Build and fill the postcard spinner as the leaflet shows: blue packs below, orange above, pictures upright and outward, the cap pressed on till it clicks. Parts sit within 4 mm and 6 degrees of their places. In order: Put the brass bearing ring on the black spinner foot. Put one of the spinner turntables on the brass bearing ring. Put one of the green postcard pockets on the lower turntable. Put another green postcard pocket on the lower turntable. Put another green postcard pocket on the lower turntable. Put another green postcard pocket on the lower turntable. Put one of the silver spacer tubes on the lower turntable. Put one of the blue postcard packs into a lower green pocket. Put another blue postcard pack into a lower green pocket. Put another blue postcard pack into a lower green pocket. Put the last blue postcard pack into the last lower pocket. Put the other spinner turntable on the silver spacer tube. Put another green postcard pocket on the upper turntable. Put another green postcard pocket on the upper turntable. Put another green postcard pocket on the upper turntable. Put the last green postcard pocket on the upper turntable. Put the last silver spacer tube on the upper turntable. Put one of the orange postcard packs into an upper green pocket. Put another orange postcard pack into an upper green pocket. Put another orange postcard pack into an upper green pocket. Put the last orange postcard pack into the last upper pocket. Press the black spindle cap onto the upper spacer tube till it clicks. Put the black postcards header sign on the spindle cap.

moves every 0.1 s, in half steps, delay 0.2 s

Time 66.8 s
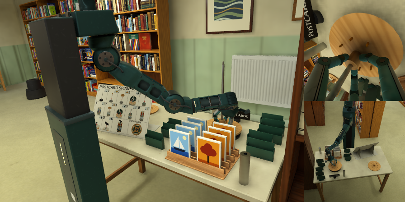C519 R587635532487587548429525434030t500475652i520511651m480512652e517583486

Ri490488495m515482490
Rt500514494i492492497m512489494
Rt500504498i498497499m503496498
Rt500499500i501500500m499500500
Rt500499500i501501500m499501500
R499504502t500499500i502501500m499501500
Rt500498500i502501500m498501500
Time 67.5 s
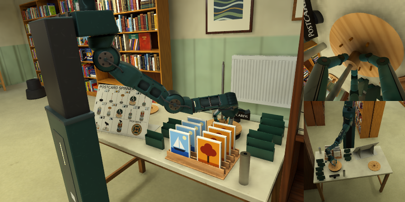C519 R587636533486587548429525434034t500473653i521512651m478513652e517583486

R499496502t500494500i506503501m495503500
R500496500i507504501m495503500
R500496500t500497500
Ri503502501
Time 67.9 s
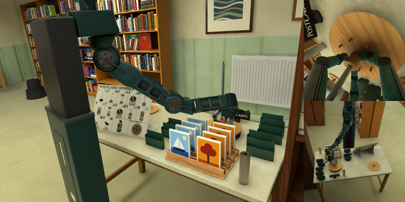C519 R586635533486586548429525434041t500470653i524514651m475514652e517583486

R500498500
hold
hold
R500484500
R500468500
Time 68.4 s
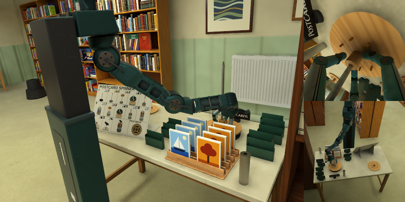C519 R587635533486586548429525434048t500468653i528516652m473516652e517583486

R500462497
R501466491
R508478474
R515492454
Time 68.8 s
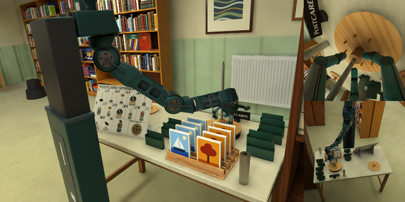C519 R587627531486586548429526434048t500468653i528516653m473516652e516584486

R521498432
R526496418
R527486416
R528470426501498498500
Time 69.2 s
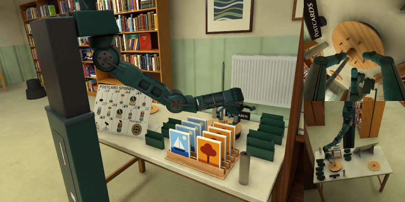C519 R591626517486586549429526434048t500468653i528516653m473516652e520579480

R529444442501498496500
R529420459501496496500
R528398478500494493500
R522384496499492492500
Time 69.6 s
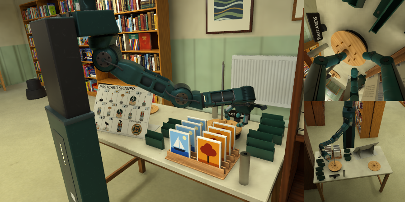C519 R597616506487586549431528433048t500468653i528516653m473516652e526570473

R515378510497492493500
R508378520496490495500
R499378526493490495500
R491380533491488496500
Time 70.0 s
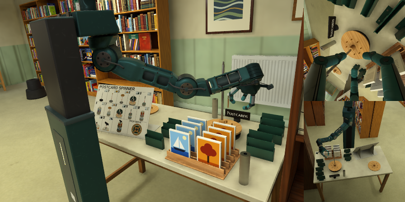C519 R600591507489588547437530429048t500468653i528516653m473516652e531559473

R484382540488486496500
R479384547485484497500
R473388552483484496500
R467392557482484497500
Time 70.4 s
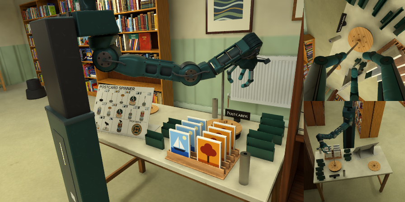C519 R597563516488592536446525419048t500468653i528516653m473516652e535547479

R461398563481482499500
R457402568481482499500
R454408575481482496500
R451414580482482495500
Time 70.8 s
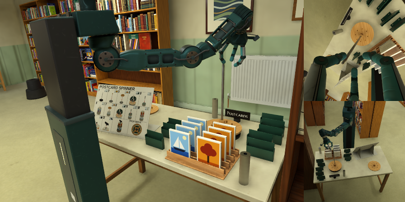C519 R589542529486596522457514411048t500468653i528516653m473516652e537530491

R449426586483482496500
R447434592485482494500
R442448599484482491500
R440462605485484490500
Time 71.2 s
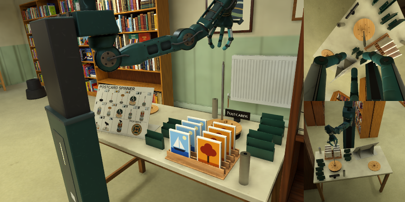C519 R579528545487599510468505405048t500468653i528516653m473516652e532513506

R441476610489486487500
R443486612492486484500
R441496610493488483500
R440502609494490481500
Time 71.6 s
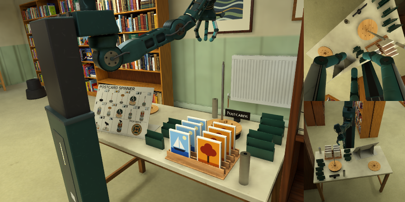C519 R566523570497600499480498402048t500468653i528516653m473516652e523506523

R435508609497492480500
R434510607498492479500
R430514602499490477500
R429518597501490478500
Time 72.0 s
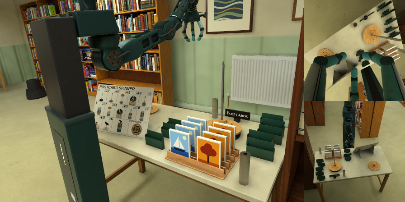C519 R554524590510599496485497401048t500468653i528516653m473516652e511509539

R436526580503492482500
R449532562503494485500
R469534537503498490500
R485530518
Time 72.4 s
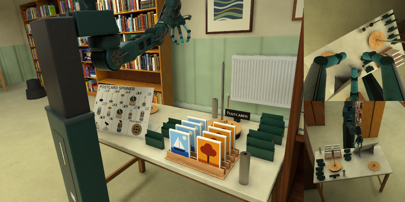C519 R542529607524597498491500400048t500468653i528516653m473516652e499517550

R495518504
R498506499500498500500
hold
R500500500
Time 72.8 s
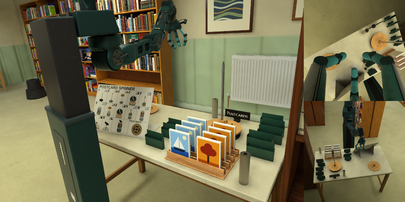C519 R540533610526597498492500400048t500468653i528516653m473516652e497522552

hold
B498500494
B494500483
B489500468
R502496494 B485501456
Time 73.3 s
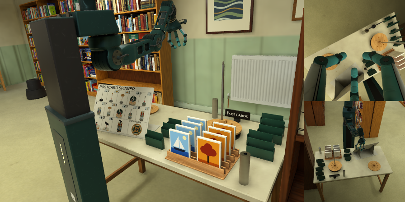C519 R542533608526597498490500401048t500468653i528516653m473516652e498522550

B481501445
B478501437
R499500497 B475502430
R499500497500502500500 B473502424
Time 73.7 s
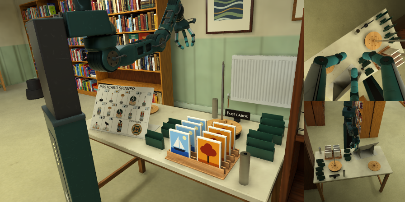C519 R556533585525597494475500403048t500468653i528516653m473516652e504522536

B472502422
B472502422
B473502422
B474502426
